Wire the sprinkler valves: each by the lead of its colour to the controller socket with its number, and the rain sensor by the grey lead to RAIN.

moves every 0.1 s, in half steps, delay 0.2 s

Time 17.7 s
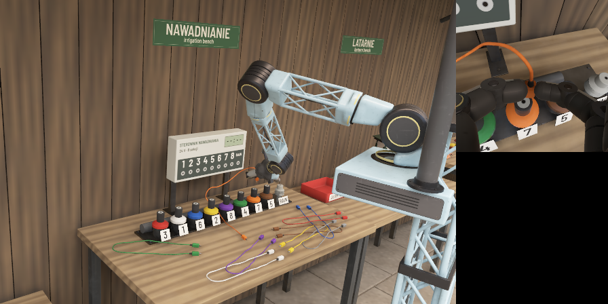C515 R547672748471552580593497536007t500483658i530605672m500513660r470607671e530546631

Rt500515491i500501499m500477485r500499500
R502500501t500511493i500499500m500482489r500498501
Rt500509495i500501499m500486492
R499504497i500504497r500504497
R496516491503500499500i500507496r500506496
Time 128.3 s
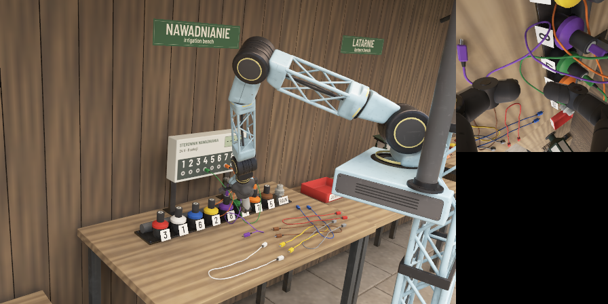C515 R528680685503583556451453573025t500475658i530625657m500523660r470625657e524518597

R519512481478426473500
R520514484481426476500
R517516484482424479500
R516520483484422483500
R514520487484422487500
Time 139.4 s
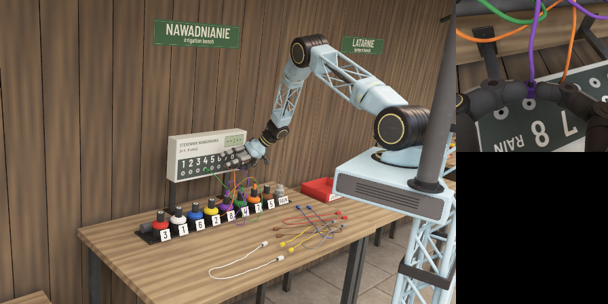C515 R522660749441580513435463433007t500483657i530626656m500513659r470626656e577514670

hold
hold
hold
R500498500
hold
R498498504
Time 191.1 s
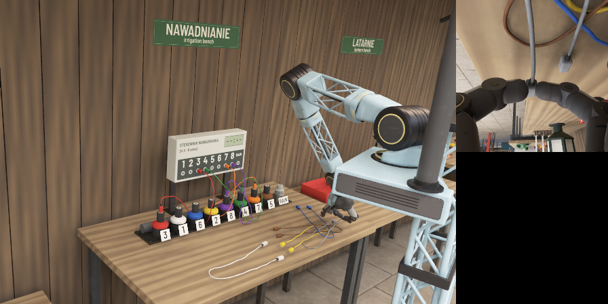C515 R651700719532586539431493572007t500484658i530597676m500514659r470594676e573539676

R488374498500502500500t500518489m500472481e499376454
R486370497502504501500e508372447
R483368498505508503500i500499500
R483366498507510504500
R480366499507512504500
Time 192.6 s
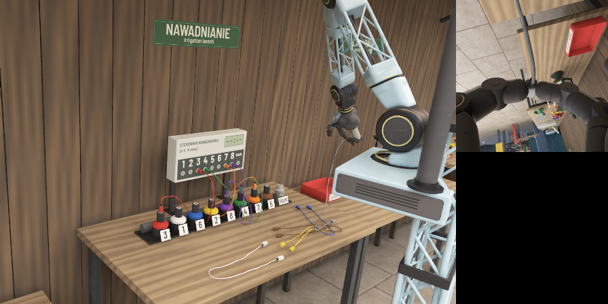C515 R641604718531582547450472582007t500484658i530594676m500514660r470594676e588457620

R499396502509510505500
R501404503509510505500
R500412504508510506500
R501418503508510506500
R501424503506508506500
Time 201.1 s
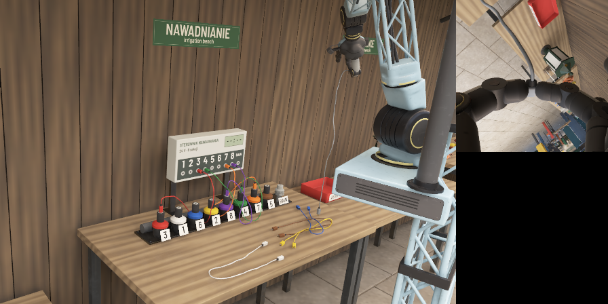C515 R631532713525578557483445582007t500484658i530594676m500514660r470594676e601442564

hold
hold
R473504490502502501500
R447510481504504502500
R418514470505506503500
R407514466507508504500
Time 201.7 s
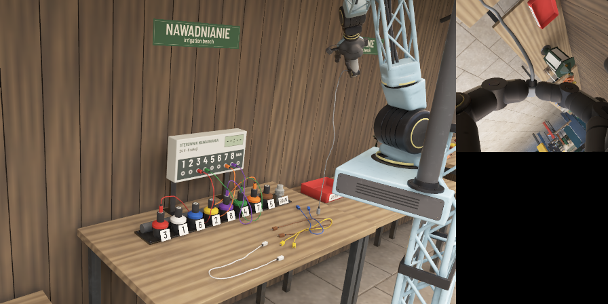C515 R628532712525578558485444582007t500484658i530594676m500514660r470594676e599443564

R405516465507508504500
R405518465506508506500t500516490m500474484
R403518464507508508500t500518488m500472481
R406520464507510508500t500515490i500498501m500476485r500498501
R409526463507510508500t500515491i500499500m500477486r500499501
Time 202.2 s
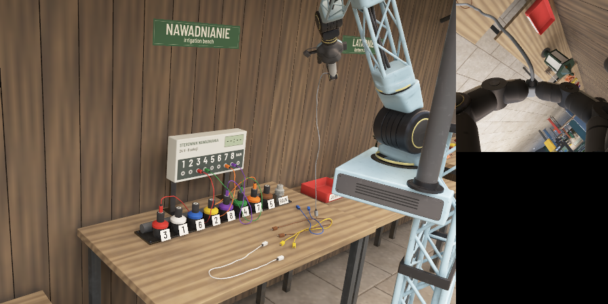C515 R603537703527575561493438578007t500484658i530594676m500514660r470594676e579453550

R410532461507508508500t500516490m500474484
R412538460509508509500t500518488i500501500m500472481r500501500
R417542460508508511500t500517489i500501500m500474483
R417546460508508511500m500473483
R420548459507508513500t500518488m500472481
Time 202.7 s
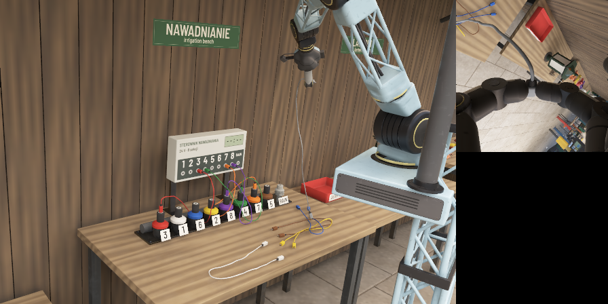C515 R580545692526572564504433574007t500484658i530594677m500514660r470594677e564467537

R422554459507508513500
R426558461506508514500
R432564466508508515500
R436572475508508515500
R445582489508508515500
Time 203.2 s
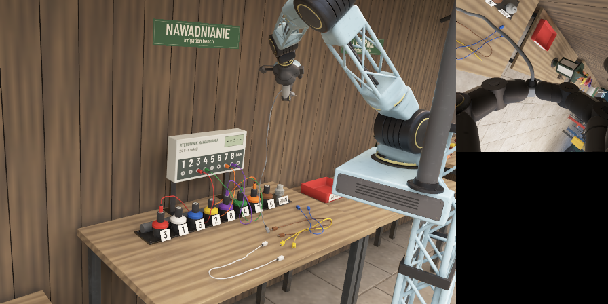C515 R561559683523570567518429568007t500484658i530594677m500514660r470594677e555481526

R456592506507508517500
R478600533507508522500
R499602554507508524500
R514586562507506522500
R521570559506504519500
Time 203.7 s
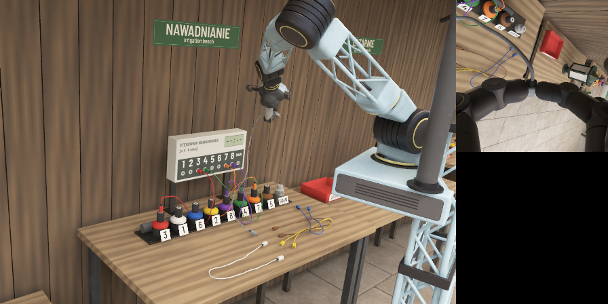C515 R552583686518569570534429561007t500484658i530594677m500514660r470594677e544489533

R523558555504504518500
R523552551504504518500
R519546549503502515500
R518542543503502515500
R518538543503502515500
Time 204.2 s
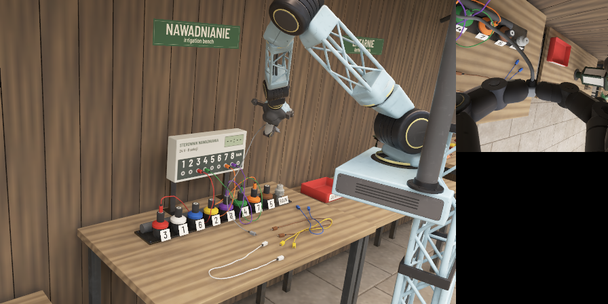C515 R556599700512568572547432556007t500484658i530594677m500514660r470594677e545479560

R518538543503504515500e535466614
R518540543501502514500e528478608
R516540542501502514500e526488604
R518540543503502515500e525494602
R519542544503502515500e520504594
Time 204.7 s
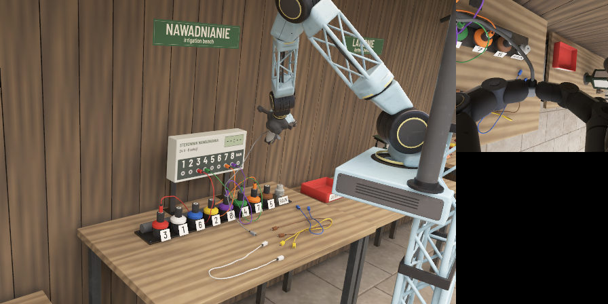C515 R560609711506567574556437553007t500484658i530594677m500514660r470594677e551473587

R520544547502502517500e517512595
R521550554501504519500e513522600
R524556561500504521500e508534604
R528562567501502523500e504548607
R533574579503502529500e501568616
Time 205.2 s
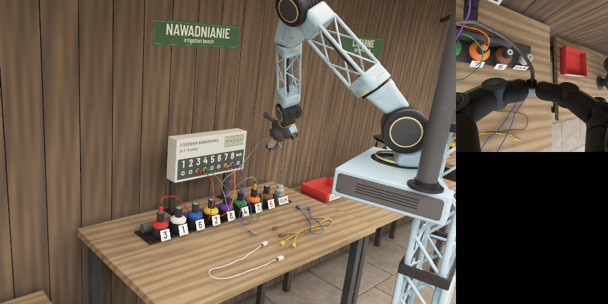C515 R565621724498566575567445550007t500484658i530594677m500514660r470594677e553478611

R537584588502504530500e497590621
R538582590502504530500e498596614
R534576584501502528500e518586611
R535574580501500528500e542576617
R535574582501502528500e561576623
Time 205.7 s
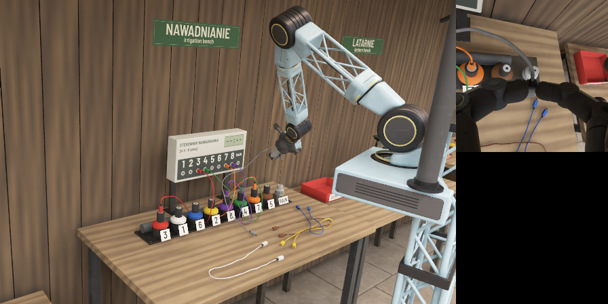C515 R572641745485563576580462547007t500484658i530594677m500514660r470594677e554499639

R535580587500502530500e569578621
R533586590500500530500e577588618
R535590591500500530500e583598612
R529586586499500527500e581594595
R520580574498498524500e570590576
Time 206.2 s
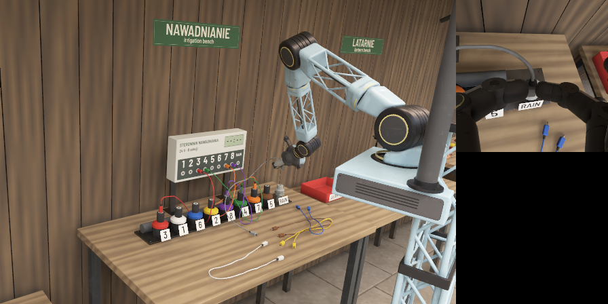C515 R580661767471558576587484546007t500484658i530594677m500514660r470594677e571519668

R506570553500498518500
R496558534501500512500
R491534518500500504500
R496512507
hold
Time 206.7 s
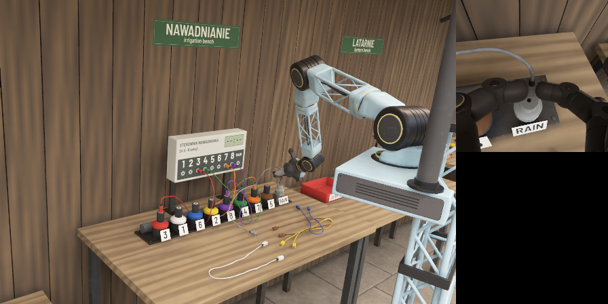C515 R581677779463554576589497546007t500484658i530594677m500514660r470594677e582537681

Rt500515490i500499500m500476485r500499500
Rt500512493i500495502m500481489r500495502
Rt500509495m500486493
R501502498i500499500r500499500
R502512496501500503500i500502499r500502499
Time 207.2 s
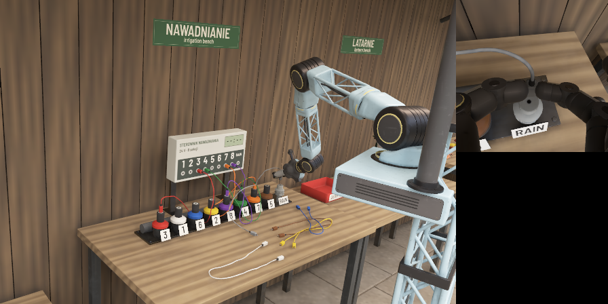C515 R581677779463554576589496546007t500483658i530591678m500514660r470591678e582537681

R501522494
R503520495
R501510498i500502499r500502499
R500502500
hold
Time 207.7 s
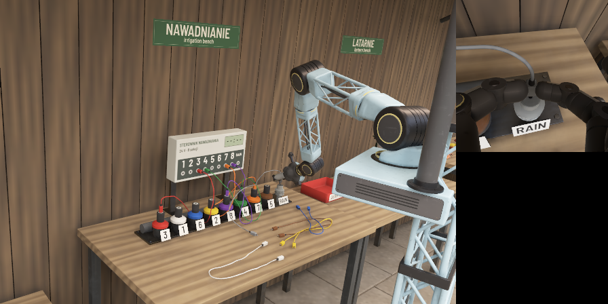C515 R581681778462553576589497546007t500483658i530593677m500514660r470593677e583540682

hold
R500500500
R500504500
R500508500499500502500
R500510500
R500510500
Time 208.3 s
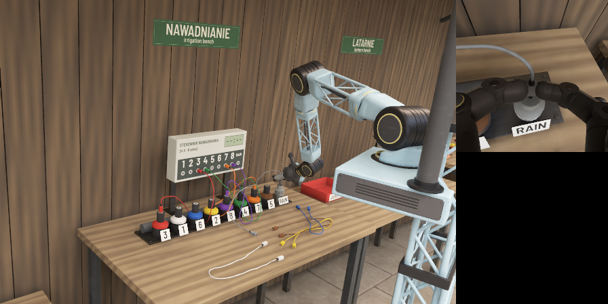C515 R581682778462553576589498546007t500483658i530594676m500514660r470594676e583541682

R500514500t500511494i500501500m500483491r500501500
R500518500t500512493m500480489e494516499
R500522500t500514492m500478487
R500524500t500516491m500475485
R499518502t500517489m500473482
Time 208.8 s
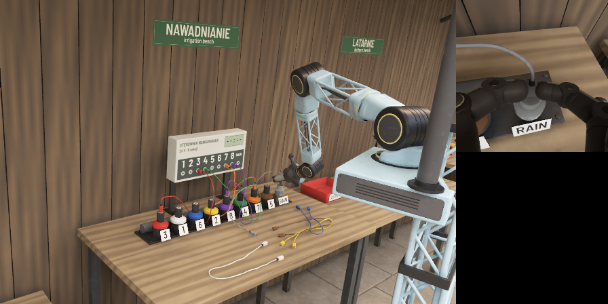C515 R581683778462553576589498546007t500483658i530595676m500514660r470595676e583542682

R497518501t500518489m500472482
R497518501
Rm500471481
hold
hold
R500510500t500509495m500484492
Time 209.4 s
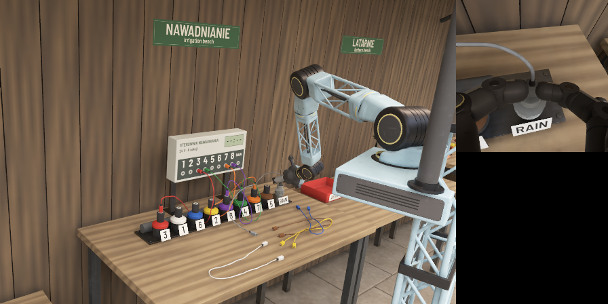C515 R581684778461553576589498546007t500484657i530595676m500514659r470595676e583544682

R500504500500500500500t500501500m500499500
Rt500499500
Rm500501500
Rt500499500
R500502500t500499500
R501498498t500495500i500502499m500504500r500502499
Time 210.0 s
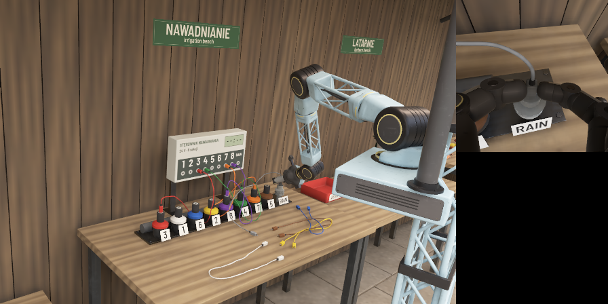C515 R581685778461553576589498546011t500482658i530595676m500516660r470595676e583544682

R504494493t500490501i500515492m500508500r500515492
R510486476t500492500i500517491m500508500r500517491
R519478456t500496500i500516490m500504500r500516490
R516472427496500495500i500515489r500515489e479452480
R505472401488500489500t500501500i500513490r500512490e460438465
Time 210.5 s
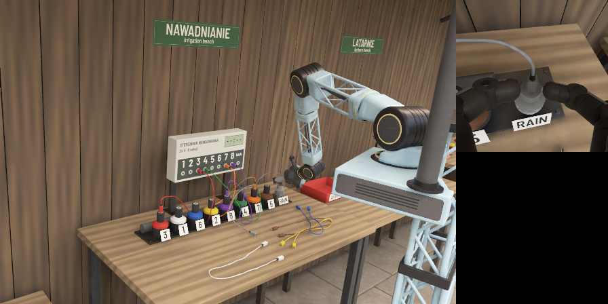C515 R583682774462553576589498546026t500474658i530611668m500524660r470611668e583541682

R484472385479498480500r500509493e443416445
R473476377474496472500e436408432
R461482373466496466500i500501499e434404420
R453488371462494461500e436404412
R449496371458494460500i500501499
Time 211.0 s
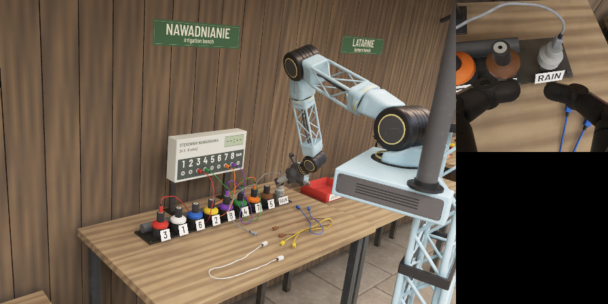C515 R581677746471571564587491549026t500475658i530624658m500524660r470625657e570521668

R449504371456492459500
R451514374456492459500
R451524379454492459500
R452534382453492461500
R453538389453492461500
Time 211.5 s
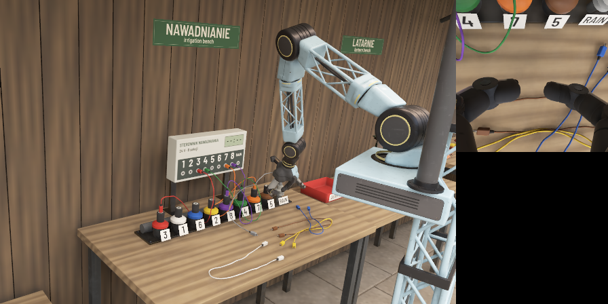C515 R569679713497594534579481559026t500475658i530625657m500524660r470624657e562505653

R454550387452492463500e527534546
R449558387451490465500e520562556
R445568396452492467500e505592555
R438574408454492471500e487614545
R431574443460494474500e485632542
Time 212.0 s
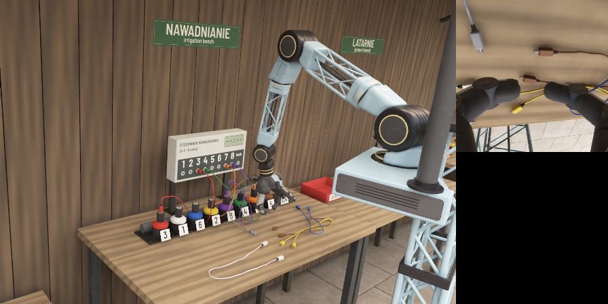C515 R558692684526596497568483572026t500475658i530625657m500524660r470624657e564515661

R430568487466496479500
R439554524475498487500
R455540537484498492500
R472522528493498496500
hold
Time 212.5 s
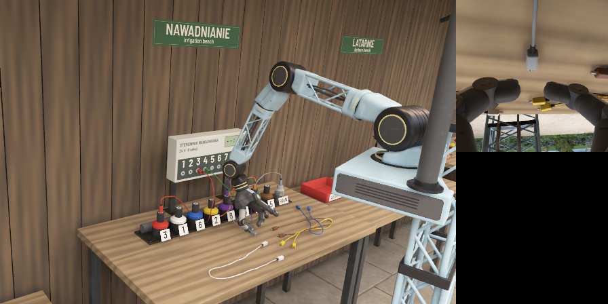C515 R544706679542587475563491577026t500475658i530625657m500524660r470624657e561541668

hold
hold
R501512503505500507500
R500522504510502512500
R501522503510502512500
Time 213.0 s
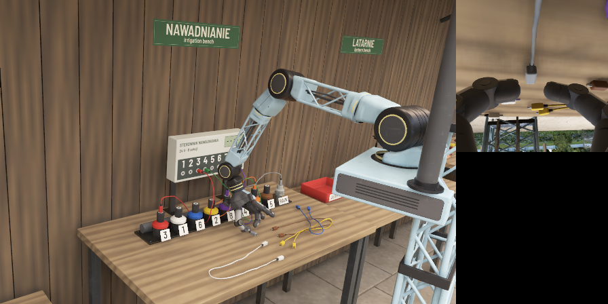C515 R542709682542587475563492578026t500475658i530625657m500524660r470624657e561547669

R502516501
hold
hold
hold
hold
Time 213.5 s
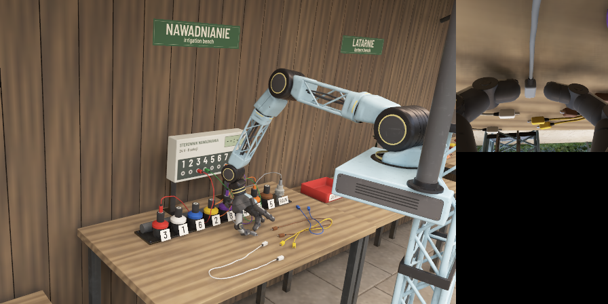C515 R542713682537590478564492577026t500475658i530625657m500524660r470624657e561547669

hold
Rt500503500m500497500
R498500499t500505500m500495500
hold
Rt500504500m500495500
Rt500503500m500495500
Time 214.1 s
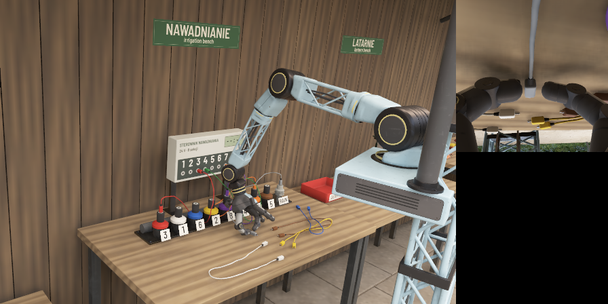C515 R542713682537590478564492577018t500478658i530625657m500520660r470624657e561547669

Rt500503500m500495500
Rt500503500m500495500
Rt500504500m500495500
Rt500502498i500499501m500495497
Rt500509494i500495504m500485490r500497503
Rt500515490i500493506m500476483r500493506
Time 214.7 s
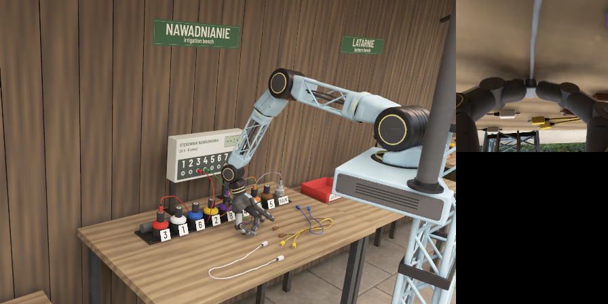C515 R541713682537590478564492577009t500482659i530625657m500514661r470624657e561547669

Rt500516489i500492506m500474482r500491507
Rt500518489i500492506m500473482r500492506
Ri500492506r500492506
Ri500492505r500492505
Ri500492505r500492505
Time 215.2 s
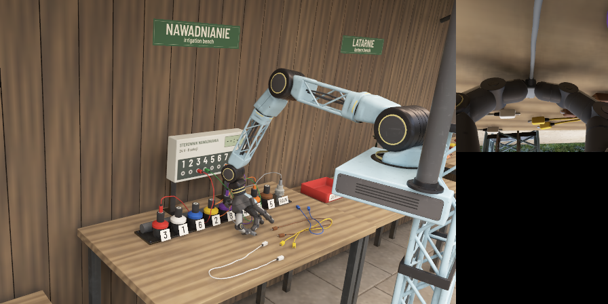C515 R542713682537590478564492577007t500483658i530616664m500513659r470615665e561547669

Ri500492505r500492505
Ri500492505r500492505
hold
hold
Ri500492505r500498501
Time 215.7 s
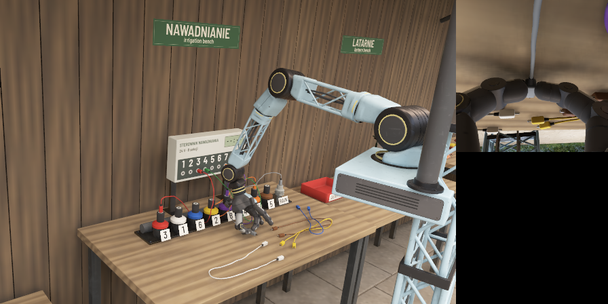C515 R542712682537590479564491577006t500483658i530612667m500513660r470602673e561547668

hold
R499498497
R499490497
R499476497i500492505r500499500
R501462498i500492505e515466506
R502462501i500491504r500498500
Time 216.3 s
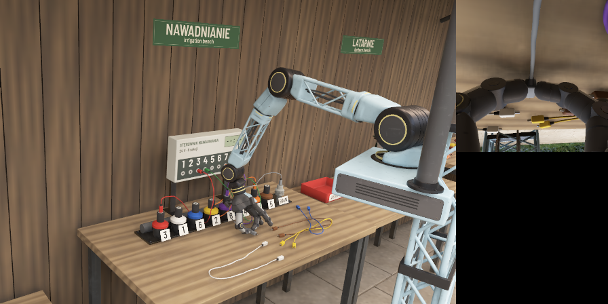C515 R541711682537590479564492577006t500483658i530606670m500513660r470599675e561545668

R502476501r500497501
Ri500495502r500497501
hold
hold
Ri500508496r500508496
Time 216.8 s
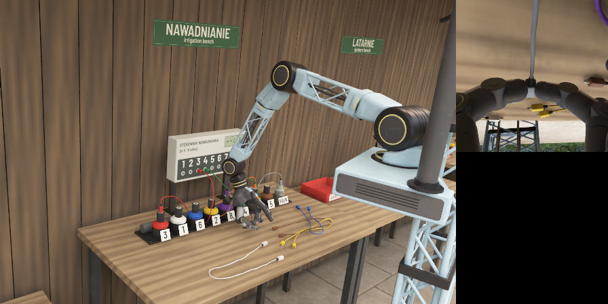C515 R542705682537590478564492577006t500483658i530595676m500513660r470595676e562540669

Ri500517490r500517490
Ri500517490r500517490
Ri500516489r500516489
Ri500513491r500513491
Ri500510493r500510493
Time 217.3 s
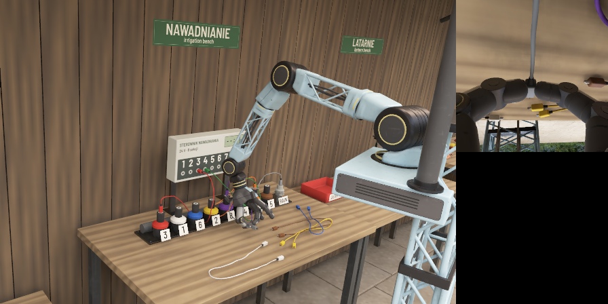C515 R542705682537590478564492577006t500483658i530613665m500513660r470613665e563540669

Ri500507495r500507495
Ri500505496r500505496
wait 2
R500474500498492504500
R501448498495484509500
R510430494493474517500
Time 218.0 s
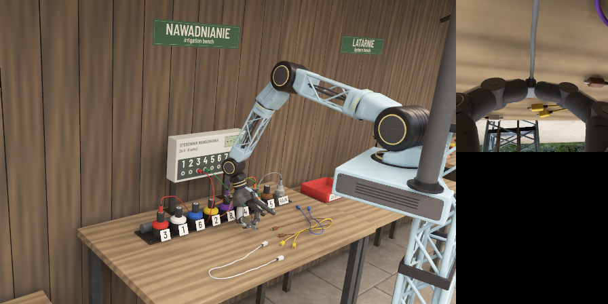C515 R542705682537590478564493577006t500483658i530626656m500513660r470626656e563539669

R524432485491466520500
R542440477490458524500e568412516
R555448468490450527500e580418520
R568450479490444531500
R568444500491438534500
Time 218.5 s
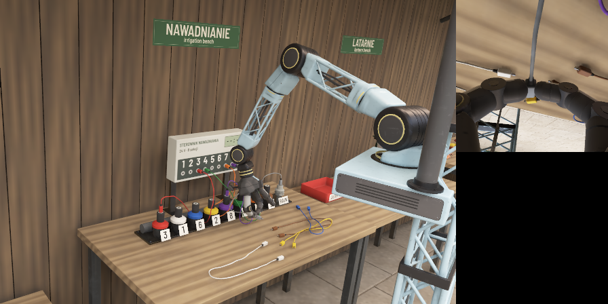C515 R547690679528594482539506592006t500483658i530626656m500513660r470626656e576518671

R551442532494436533500
R531444553496438529500
R514448567498438529500
R508452570500436530500e626484531
R504452573505434530500e630494528
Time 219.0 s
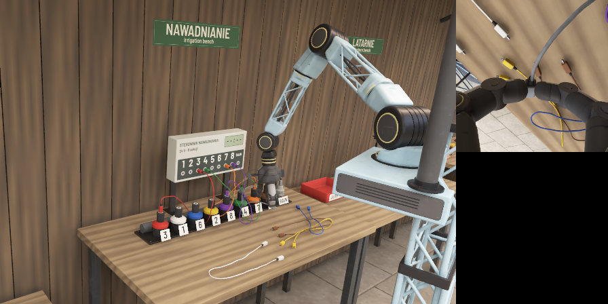C515 R559676684509599487482514597006t500483658i530626656m500513660r470626656e604503677

R501454575509432530500
R496454580511430531500
R492456579514428530500
R490460583516428529500
R482464581521430529500e610548520
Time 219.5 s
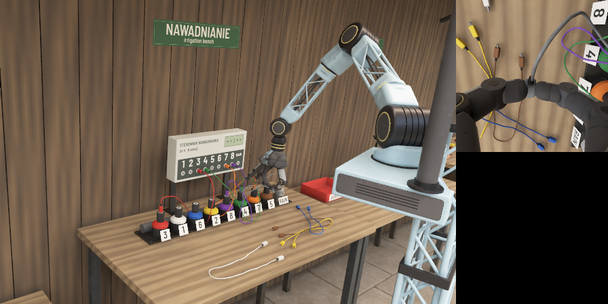C515 R558664703489599494428497569006t500483658i530626656m500513660r470626656e635504683

R475466584523430528500e604562521
R467472582527430526500e589570520
R462478584530432525500
R453486584532434524500
R450492585535436523500
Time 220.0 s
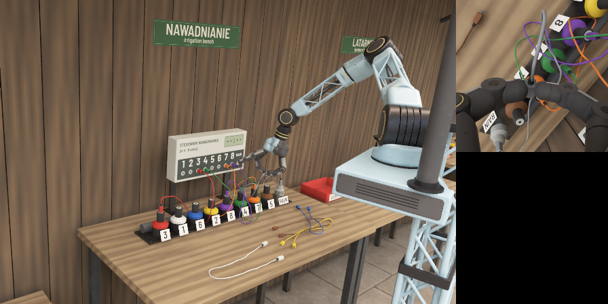C515 R552655724469595500406469511006t500483658i530626656m500513660r470626656e659519688

R450502577534442521500e532604521
R451512571534448518500
R453522563532456517500
R455532555529462513500
R458538545524470510500
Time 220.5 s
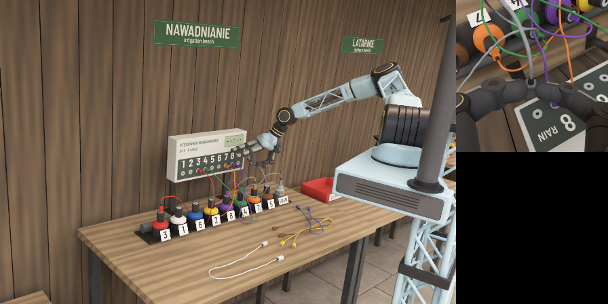C515 R540654744451587505421459454006t500483658i530626656m500513660r470626656e666544693

R462538537519480508500
R477526522511490506500
R489510508505496503500
hold
hold
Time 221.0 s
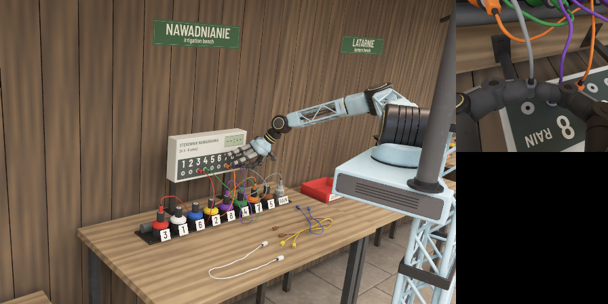C515 R531662754444583507435462434006t500483658i530626656m500513660r470626656e663558695

hold
hold
hold
R499500497
hold
hold
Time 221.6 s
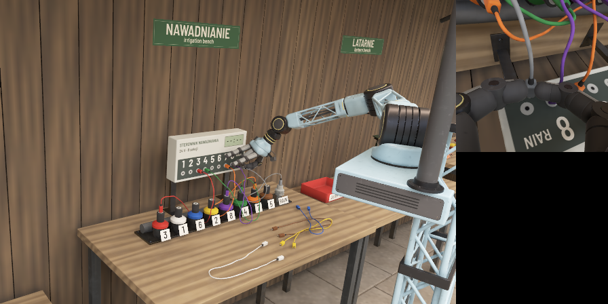C515 R531662754444582508436463433006t500483658i530626656m500513660r470626656e663558695

hold
R496490512
R493484521
R493486521e489510503
R494494511e495510502
R498498504
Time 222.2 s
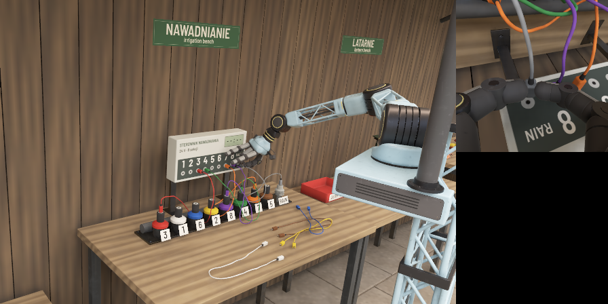C515 R530659757444583508436463433006t500483658i530626656m500513660r470626656e661558695

hold
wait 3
R500500500
R498500504
R494500506498498499500
R494500508
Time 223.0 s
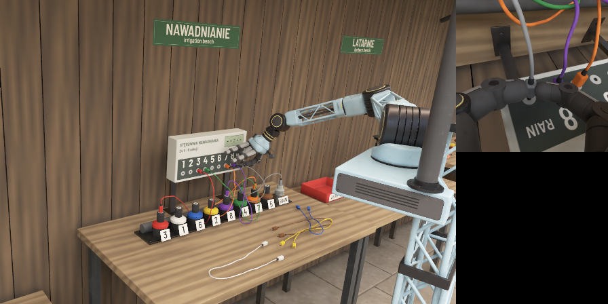C515 R530659758444582508436463433006t500483658i530626656m500513660r470626656e661559695

R492500507
R491500509
R490500510
R487500511
R486500513
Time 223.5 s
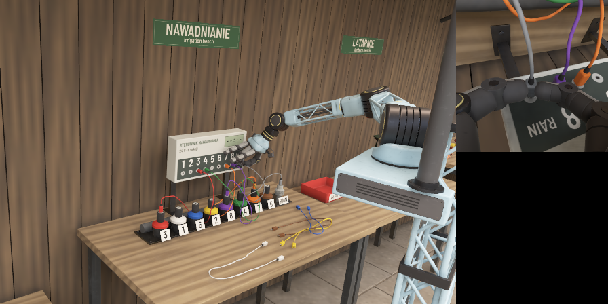C515 R529659759444583507436462433007t500483658i530626656m500513660r470626656e659561695

R486502513
R485502515
hold
hold
hold
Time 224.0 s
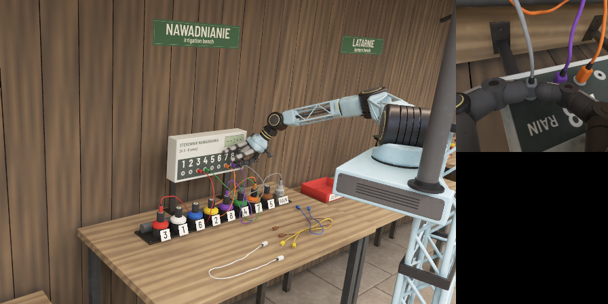C515 R527659760444583507436462433007t500483657i530626656m500513659r470626656e657561696

R494500506t500509495m500485492
R498500504500500500500t500500501m500499500
R499500502t500499500m500500501
Rm500501500
Rt500499500
Rt500498500m500501500
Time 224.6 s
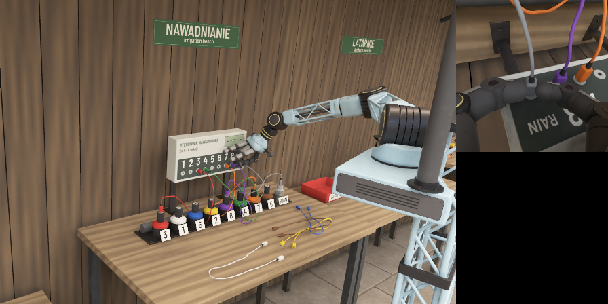C515 R527659760444583506436462433008t500482658i530626656m500514660r470626656e657561696

R500500500t500494500m500505500
R505494498t500490500i500499501m500510500
R516478495t500494500
R531460494m500505500r500499501
R557456492m500501500e558470488
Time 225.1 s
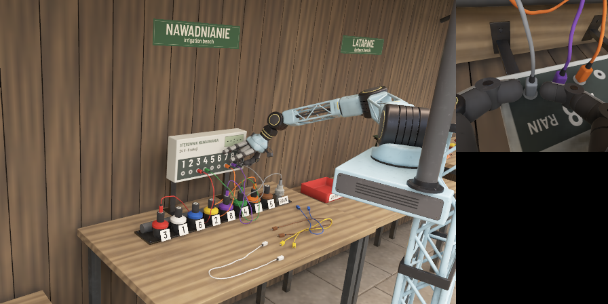C515 R528658760444583507436462433024t500475658i530625656m500523660r470626656e659560695

R583466490e580476482
R602488487503502504500r500499501e600486474
R610508484507508508500e611492466
R609524483513516514500e617496458
R601528486516520517500e608488455
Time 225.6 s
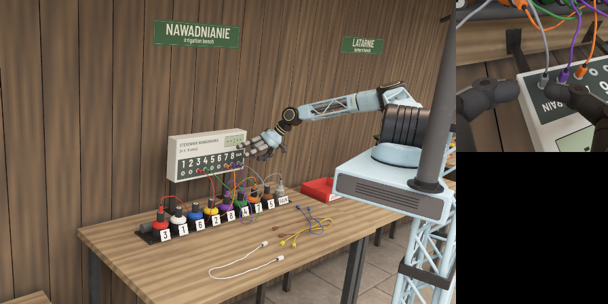C515 R549652758443581510435463434026t500474658i530625657m500524660r470625657e679553690

R573526487514516516500e575486465
R546518490510510512500e544486478
R528514494505508507500
R529512497503508506500
R528514494503508506500
